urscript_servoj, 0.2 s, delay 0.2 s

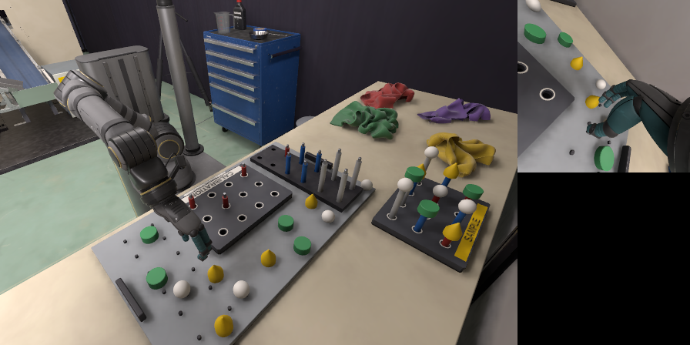R joints -76 -39 -83 105 -37 46 -3, 469 -160 77, -1 1 -100, 100 6 -1, 44, tips 12 11 105, 20 68 106, 5 68 105. Torso joints 431. Base. Camera 799 -297 514, -57 55 -61, 70 71 -1
servoj([-1.3280, -0.6877, -1.4428, 1.8349, -0.6516, 0.8077, -0.0482])
rq_move(114)
set_thumb([0.012, 0.011, 0.105])
set_index([0.020, 0.068, 0.106])
set_middle([0.005, 0.068, 0.105])
set_torso([0.431])
set_base([0.000, 0.000, 0.0000])

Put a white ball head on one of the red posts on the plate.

servoj([-1.5534, -0.8322, -1.6693, 1.5825, -0.6987, 0.8592, -0.2107])
rq_move(115)
set_base([0.000, 0.000, 0.0001])
